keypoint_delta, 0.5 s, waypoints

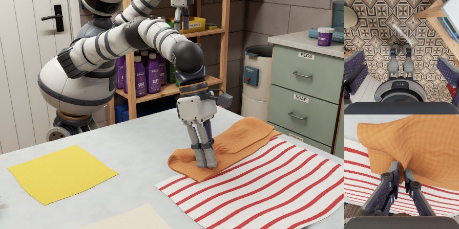R 78 424 776, 20 94 -26, 57 10 82, 9. L 26 255 1390, 0 100 0, -16 0 -99, 120. Camera 451, 0 38 93, 100 1 0

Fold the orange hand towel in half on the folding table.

R502497502503501505498499497 L500500500
